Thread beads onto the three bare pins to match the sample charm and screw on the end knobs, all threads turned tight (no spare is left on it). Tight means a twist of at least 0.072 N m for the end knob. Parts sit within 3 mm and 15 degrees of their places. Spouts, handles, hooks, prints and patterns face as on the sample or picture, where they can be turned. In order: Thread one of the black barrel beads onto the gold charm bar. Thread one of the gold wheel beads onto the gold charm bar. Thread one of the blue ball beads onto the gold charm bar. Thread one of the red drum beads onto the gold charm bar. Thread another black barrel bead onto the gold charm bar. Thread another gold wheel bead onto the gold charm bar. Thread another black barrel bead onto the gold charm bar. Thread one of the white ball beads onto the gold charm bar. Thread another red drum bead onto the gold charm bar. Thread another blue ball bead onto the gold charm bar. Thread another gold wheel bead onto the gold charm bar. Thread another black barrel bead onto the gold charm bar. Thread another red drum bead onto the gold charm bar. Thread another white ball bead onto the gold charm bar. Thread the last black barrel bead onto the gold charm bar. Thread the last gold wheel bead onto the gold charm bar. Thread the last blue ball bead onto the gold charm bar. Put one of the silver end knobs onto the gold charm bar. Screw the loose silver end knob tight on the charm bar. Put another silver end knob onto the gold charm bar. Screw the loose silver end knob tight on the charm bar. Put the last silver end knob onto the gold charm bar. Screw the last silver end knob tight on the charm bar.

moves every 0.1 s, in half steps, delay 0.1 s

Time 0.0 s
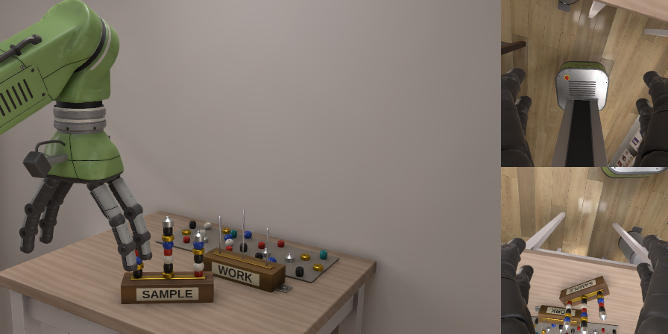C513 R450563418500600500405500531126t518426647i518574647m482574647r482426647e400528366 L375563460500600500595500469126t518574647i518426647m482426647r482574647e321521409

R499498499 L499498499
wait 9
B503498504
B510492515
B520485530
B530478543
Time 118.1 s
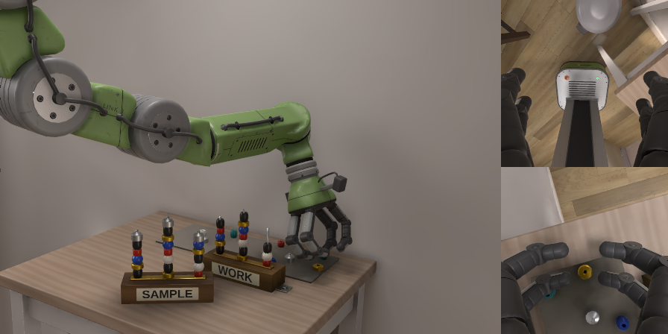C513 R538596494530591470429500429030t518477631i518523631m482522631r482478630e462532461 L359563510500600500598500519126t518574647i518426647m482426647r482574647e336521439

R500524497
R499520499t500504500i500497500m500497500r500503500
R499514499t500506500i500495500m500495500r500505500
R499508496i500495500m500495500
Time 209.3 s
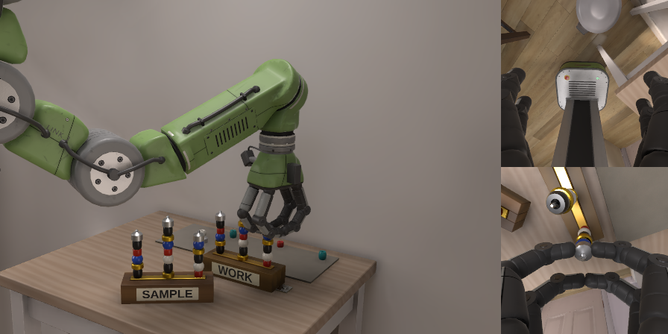C513 R512580479501600500584500555013t519485631i518514631m482507628r482493628e449543441 L359563510500600500598500519126t518574647i518426647m482426647r482574647e336522440

R487498493501584501500t500502499i500497499
R490500496500550500500i500498499m500503501r500497501
R494500497500524500500t500501499i500499499m500501500r500499500
R497498497500510500500t501500500i500499500m500498499r500502499
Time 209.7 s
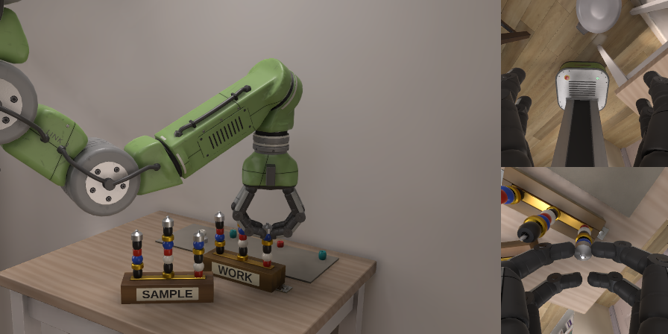C513 R510580478501600500600499496014t519484631i518514631m482511630r482489630e448546441 L359563510500600500598500519126t518574647i518426647m482426647r482574647e337522440

R499498499t500499500i500501500m500499499r500501499
Rt500498500i500502500m500500499r500500499
Rt500498500i500503500m500502500r500498500
Rt500497500i500503500m500504501r500496501
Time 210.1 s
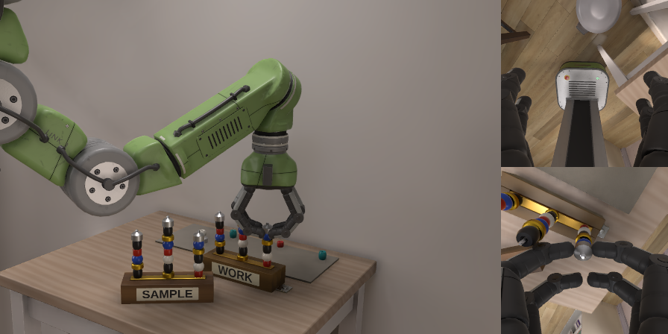C513 R509580478501600500600499491017t519483631i518515631m482510629r482490629e448546441 L359563510500600500598500519126t518574647i518426647m482426647r482574647e337522440

Rt500496500i500505500m500509501r500492501
Rt500498499i500504499m500508501r500492501
R500498497500494500500i500502499m500506501r500494501
R500498497500484500500e500490500 Le501502501
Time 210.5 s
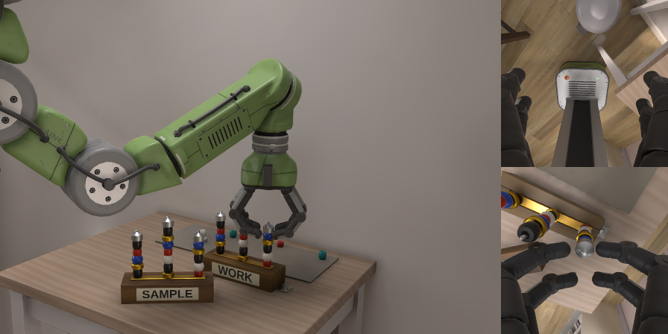C513 R509580478500600500600500492025t519479631i518520631m482517630r482483630e448546441 L359563510500600500598500519126t518574647i518426647m482426647r482574647e337522440

R504498499500460500500
R508498500500426500500
R514498503500404500500r500499500
R514498505500396500500
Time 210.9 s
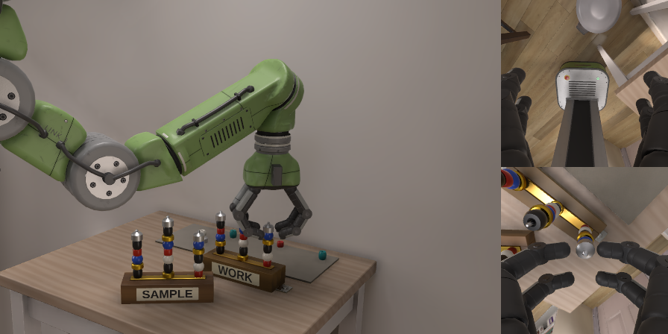C513 R511580478500600499597500524025t519479630i518520630m482520630r482480630e448543441 L359563510500600500598500519126t518574647i518426647m482426647r482574647e337522440

R511498508500396500500
R507498510500396500500
R504498513500394500500
R503498514500394500500
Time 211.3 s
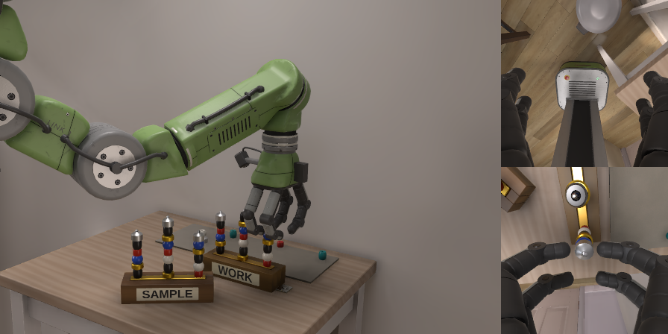C513 R514580480500600499551500586025t519479630i518520630m482520630r482480630e450540442 L359563510500600500598500519126t518574647i518426647m482426647r482574647e337522440

R500496514501396501500t499505500i500495500m500495500r500505500
R497496514501396501500
R494498511500414500500i500495500
R494498506500446500500t500503500i500496500m500496500r500504500
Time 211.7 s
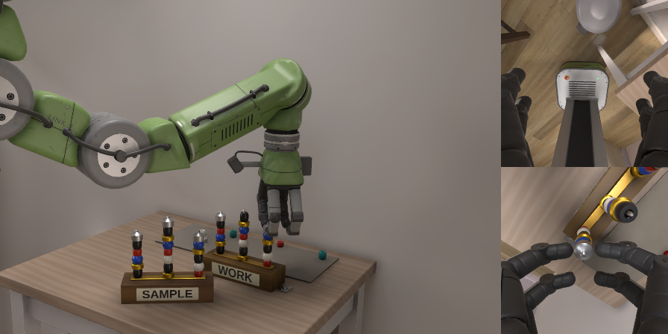C513 R514580484500600500473500596019t518483630i518517631m482517630r482483630e451536443 L359563510500600500598500519126t518574647i518426647m482426647r482574647e337522440

R497498500t500500499i500496498m500497498r500503498
R500498497501506499500t500505496i500489493m500490494r500510494
R501498493501540499500t500509494i500483489m500485490r500515490
R503498486500574500500t500510495m500486492r500514492
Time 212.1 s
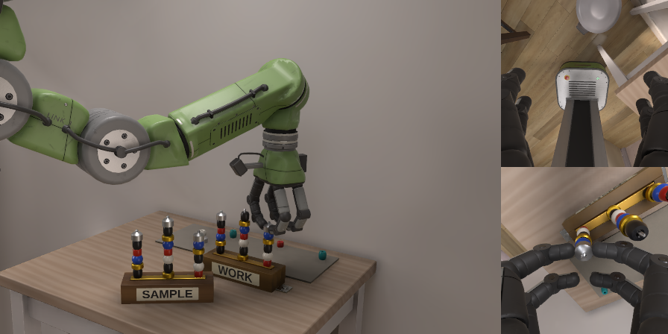C513 R514580485500600500453500588015t518484629i518514630m482512628r482488628e451536444 L359563510500600500598500519126t518574647i518426647m482426647r482574647e337522440

R501498482500596500500t500512495i500482491m500490496r500510496
R500498480500602500500t501510496i500483492m500492498r500508498
R497498480500602500500t501509496i500485493m500494498r500506498
R493500482500602500500t500506497i500488494m500496499r500504499
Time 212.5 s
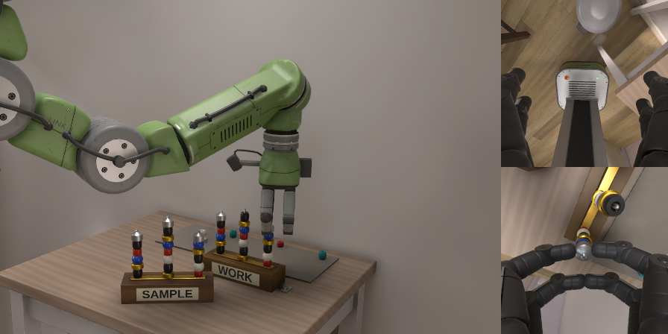C513 R514580482500600500517500598013t518485630i518514630m482506627r482493627e451539443 L359563510500600500598500519126t518574647i518426647m482426647r482574647e337522440

R491500483500602500500t500505498i500491496m500499500r500501500
R488500483500602500500t500503498i500493497m500501501r500499501
R486500486500602500500t500502499i500495498m500503501r500497501
R484500490500602500500i500496498m500503501r500497501
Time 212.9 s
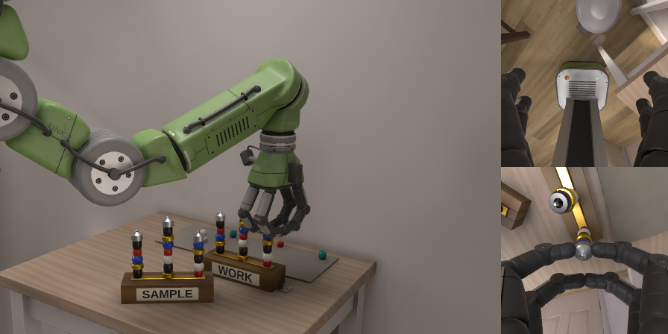C513 R512580479500600500582499558013t519485630i518514630m482506628r482493628e450543441 L359563510500600500598500519126t518574647i518426647m482426647r482574647e337522440

R487500493500584500500t500501499i500497499m500503501r500497501
R491500497500552500500i500498499m500503501r500497501
R494498497499526501500t500501500i500499500m500501501r500499501
R497498497499512501500t500501500i500500501m500499499r500501499
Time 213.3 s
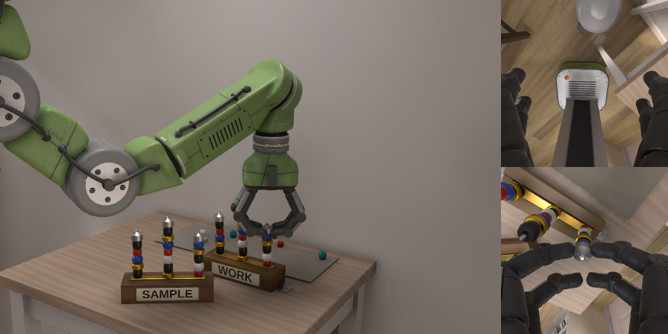C513 R510580478501600500600499501014t519484630i518514630m482510629r482490629e448546441 L359563510500600500598500519126t518574647i518426647m482426647r482574647e337522440

Rt500499500i500501500m500499499r500501499
Rt500498500i500502500m500500499r500500499
Rt500498500i500503500m500502500r500498500
Rt500497499i500504499m500503500r500497500
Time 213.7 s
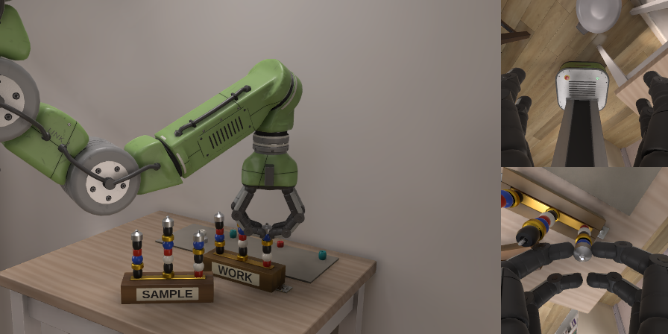C513 R510580478500600499600500495016t519482631i518515631m482509628r482490628e448545441 L359563510500600500598500519126t518574647i518426647m482426647r482574647e337522440

Rt500496500i500506500m500509501r500492501
Rt500498500m500509502r500492502
R499498499501494499500i500502500
R500498497501484499500r500496501
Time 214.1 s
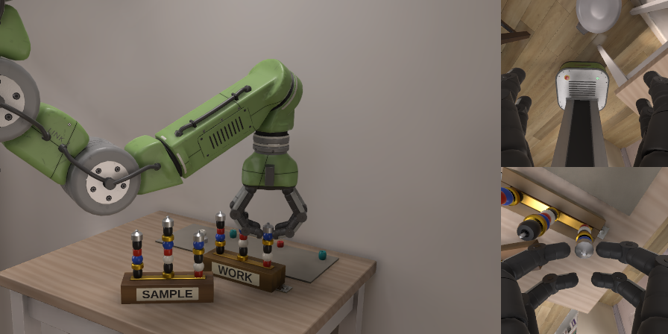C513 R510580478500600499600500495026t519479631i518520631m482516629r482484629e448545441 L359563510500600500598500519126t518574647i518426647m482426647r482574647e337522440

R506498497500456500500
R511498500499422501500
R513498504500402500500m500501500
R513498507500394500500
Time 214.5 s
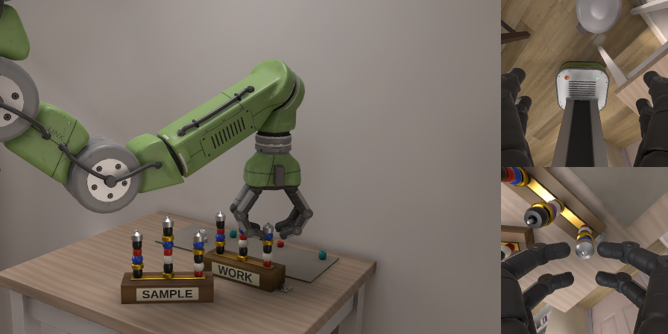C513 R511580478500600499596500529026t519479631i518521630m482520630r482480630e449544441 L359563510500600500598500519126t518574647i518426647m482426647r482574647e337522440

R510498510500394500500
R507496513500396500500
R504496513500394500500
R503498514500394500500
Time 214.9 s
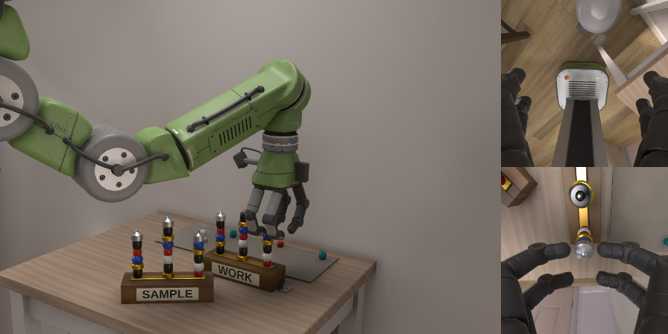C513 R514580481500600499545501589026t519479631i518521630m482520630r482480630e451541442 L359563510500600500598500519126t518574647i518426647m482426647r482574647e337522440

R499498516501394501500
R495498514501396501500
R494498509500416500500
R496498504501450499500
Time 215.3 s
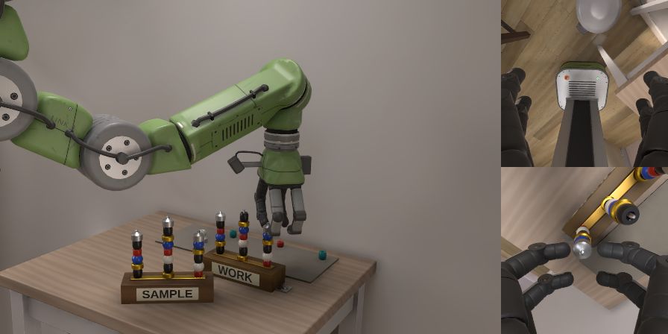C513 R514580484500600500466500594026t519479631i518521630m482520630r482480630e451537444 L359563510500600500598500519126t518574647i518426647m482426647r482574647e337522440

R496498501501478499500
Re494460497
hold
R500498497500500500500
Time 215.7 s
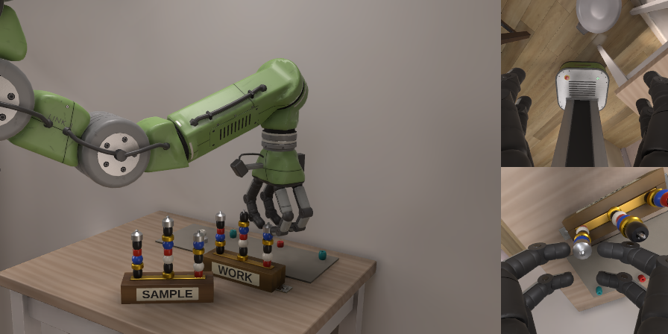C513 R513580485500600500445500583026t519479631i518521630m482520630r482480630e451537444 L359563510500600500598500519126t518574647i518426647m482426647r482574647e337522440

hold
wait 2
Rt500504500i500497500m500497500r500503500
Rt500506500i500495500m500495500r500505500
R500498497
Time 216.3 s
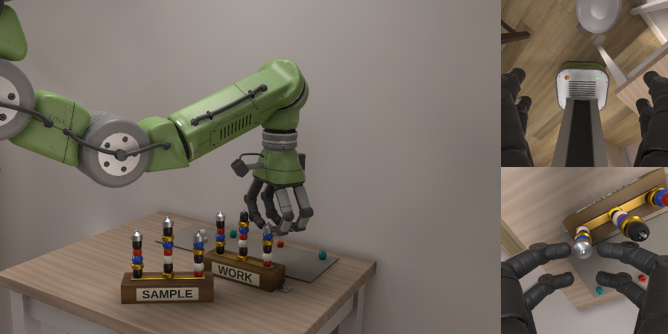C513 R514580485500600500445500583022t519481631i518519630m482519630r482481630e451536444 L359563510500600500598500519126t518574647i518426647m482426647r482574647e337522440

Rt500501500i500495500m500495500r500505500
Rt500497499i500495500m500495500r500505500
Ri500501500m500495500r500505500
Rt500498500i500501500m500495500r500505500
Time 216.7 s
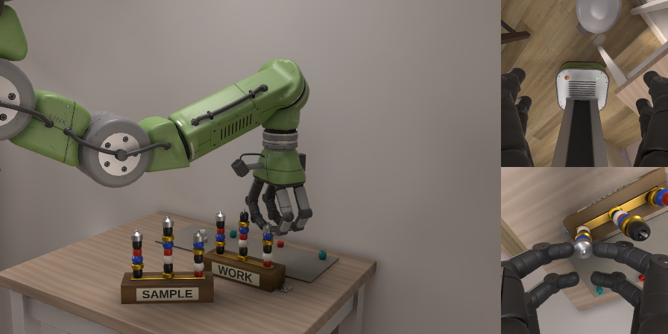C513 R514580485500600500445500583017t519482630i518515631m482513630r482487630e451536444 L359563510500600500598500519126t518574647i518426647m482426647r482574647e337522440

Rm500495500r500505500
Rm500495500r500505500
Rm500495500r500505500
Rt500503500i500498500m500499500r500501500
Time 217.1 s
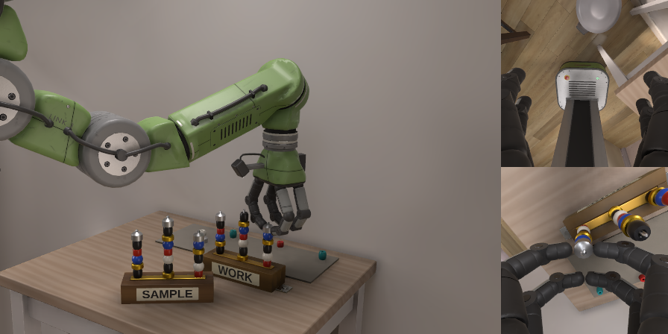C513 R514580485500600500445500583020t519481631i518516631m482508631r482492630e451536444 L359563510500600500598500519126t518574647i518426647m482426647r482574647e337522440

Rt500509497i500490495m500492495r500508495
Rt500514493i500481490m500484489r500516489
Rt500516491i500478486m500480485r500520485
hold
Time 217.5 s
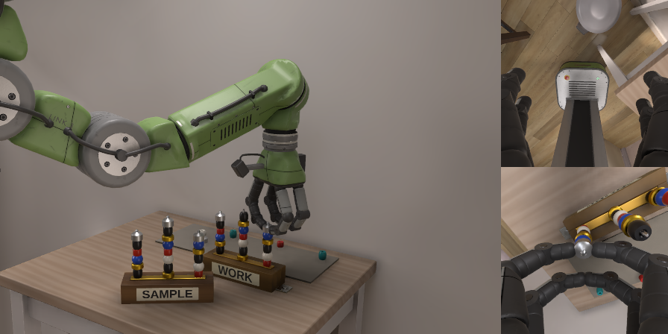C513 R514580485500600500445500583012t519485630i518514630m482506630r482494629e451536444 L359563510500600500598500519126t518574647i518426647m482426647r482574647e337522440

Rt500515492i500478486m500480486r500520486
hold
R497496497500502500500
R499496496500510500500
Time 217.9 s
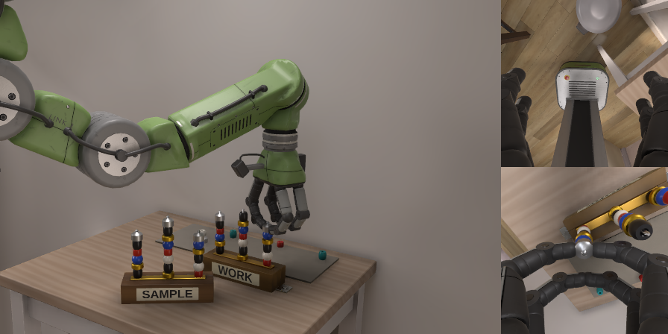C513 R514580485500600500445500584011t519486630i518514630m482505630r482495629e451537444 L359563510500600500598500519126t518574647i518426647m482426647r482574647e336522440

R500496494500524500500
R501498490500552500500
R503496486500576500500
R500498483500588500500
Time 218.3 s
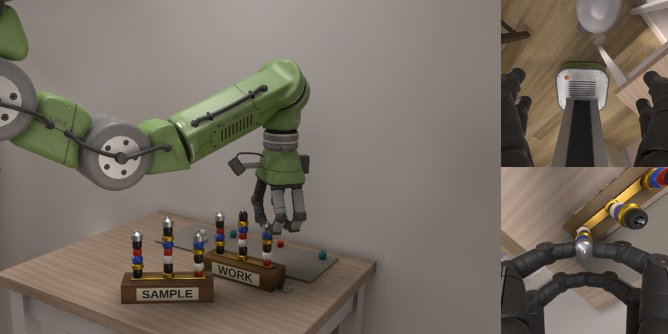C513 R514580484500600499471501596011t519486630i518514630m482505630r482495629e451537444 L359563510500600500598500519126t518574647i518426647m482426647r482574647e337522440

R497498483501590499500
R496496485501590499500
R493496485500590500500e499508496
R491498486501590501500e496500496
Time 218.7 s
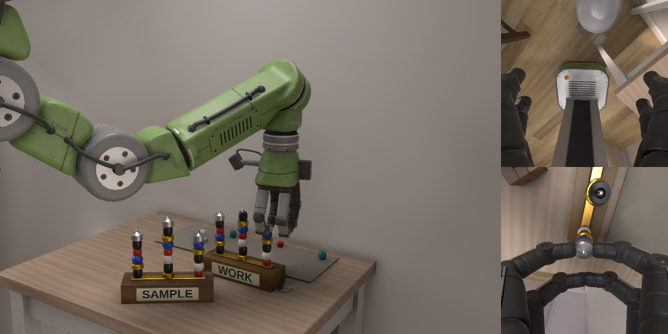C513 R514580481501600500539500592011t519486630i518514630m482505630r482495629e451541443 L359563510500600500598500519126t518574647i518426647m482426647r482574647e337522440

R490498487501590501500e493498493
R487498487500590500500e490498493
R487498490500586500500
R490498493500564500500
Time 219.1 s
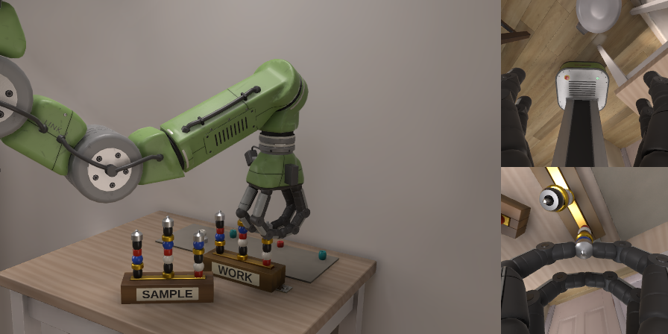C513 R512580478500600500588500547011t519486630i518514630m482505630r482495629e449541441 L359563510500600500598500519126t518574647i518426647m482426647r482574647e336522440

R493498496500536500500
R497496497500516500500
hold
hold
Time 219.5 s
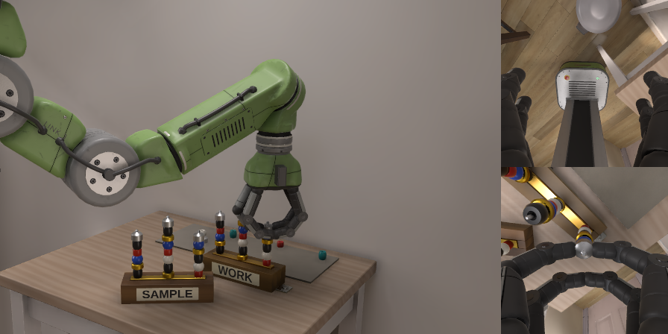C513 R511580478500600500597500524011t519486630i518513630m482505630r482495629e448542440 L359563510500600500598500519126t518574647i518426647m482426647r482574647e337522440

hold
Rt499511493i500483491m500484490r500515490
Rt500504498i500494498m500494497r500506497
Rt500499500i500499500m500500501r500500501
Rt500499500i500501500m500501500r500499500
Rt500498499i500501499m500501499r500499499
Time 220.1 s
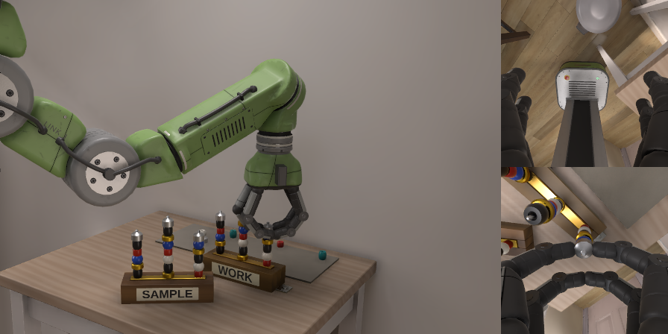C513 R511580478500600499597500525014t519485631i518515631m482506631r482494631e448542441 L359563510500600500598500519126t518574647i518426647m482426647r482574647e336522440

Rt500498499i500502499m500502499r500498499
Rt500495500i500505499m500507499r500493499
Rt500491501i500510499m500514500r500486500
Rt500495501i500508500r500487501
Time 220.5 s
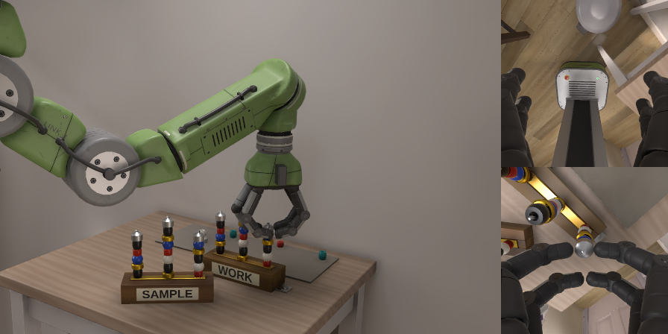C513 R511580478500600500597500524022t519481631i518518630m482511630r482490629e448542441 L359563510500600500598500519126t518574647i518426647m482426647r482574647e336522440

Rt500499500i500503501
Rt500502499i500499500
hold
Ri500498500
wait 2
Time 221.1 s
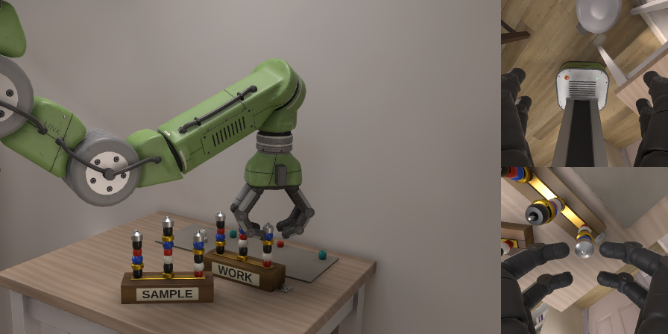C513 R511580478500600500597500524028t519478630i518522630m482522630r482479630e448542441 L359563510500600500598500519126t518574647i518426647m482426647r482574647e337522440

R501498499501474499500t500501500i500499500m500499500r500501500
R506498500500448500500t500503499i500496498m500496498r500505498
R506498503500442500500t500501500i500498500m500499500r500502500
R507498504500450500500t500503499i500495499m500496499r500504499
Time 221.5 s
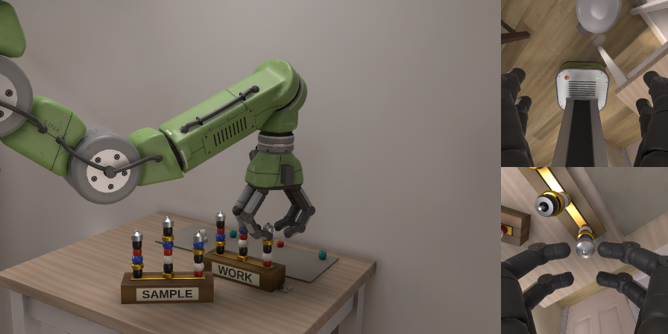C513 R512580478500600500588500548024t519480630i518520630m482520629r482481630e449541441 L359563510500600500598500519126t518574647i518426647m482426647r482574647e337522440

R503500500500470500500t500500501i500501501m500501501r500498501e501486501 Le501502501
hold
hold
R497498497t500499500
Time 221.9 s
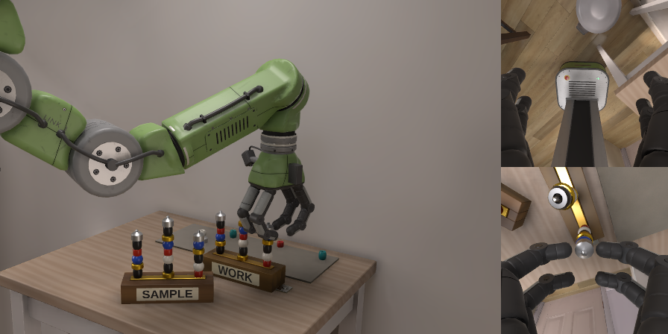C513 R513580479500600500578500563024t519480631i518520630m482520630r482480630e449539441 L359563510500600500598500519126t518574647i518426647m482426647r482574647e337522440

Rt500503500i500497500m500498500r500503500
R499498499t500505500i500495500m500496500r500505500
R500498500t500505500m500496500
Rt500504500i500495500m500496500r500505500
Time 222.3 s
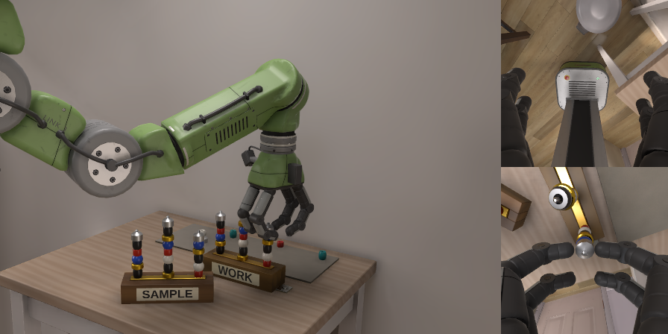C513 R513580479500600500578500563018t519484631i518517631m482518630r482483630e449539441 L359563510500600500598500519126t518574647i518426647m482426647r482574647e337522440

Rt500498500i500501500m500496500r500505500
Ri500500499m500496500r500505500
Rm500496500r500505500
Rm500496501r500505500
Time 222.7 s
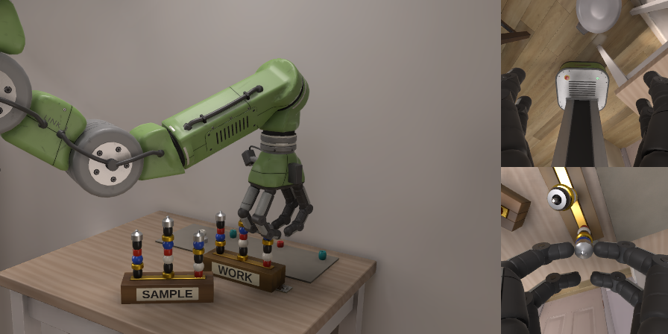C513 R513580479500600500578500563019t519482631i518517630m482513630r482488630e449539441 L359563510500600500598500519126t518574647i518426647m482426647r482574647e337522440

Rm500496500r500505500
Rm500495500r500505500
Ri500500501m500495500r500504500
Rm500495500
